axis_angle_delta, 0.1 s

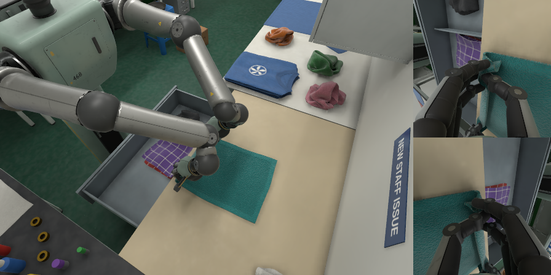R 526 -82 822, -54 3 -84, -84 -1 54, 0, tips 0 4 139, 23 -7 141, 0 14 149, -23 -3 144. L 526 119 827, -55 -2 -84, 84 0 -55, 2, tips 0 8 144, 23 4 145, 0 -11 149, -23 1 144. Base. Camera 832 -357 1592, -32 49 -81, 87 49 -4

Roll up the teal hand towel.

right position: 0.0 0.1 -0.2; thumb: 0.0 1.1 -0.7; index: 0.0 0.0 0.0; middle: 0.0 -2.1 -0.9; ring: 0.0 -0.4 -0.3
left position: 0.2 0.0 -0.4; gripper: 0.0; thumb: 0.0 -1.5 -0.7; index: 0.0 0.5 -0.3; middle: 0.0 1.4 -0.6; ring: 0.0 0.3 -0.2
base: 0.0 0.0 0.0
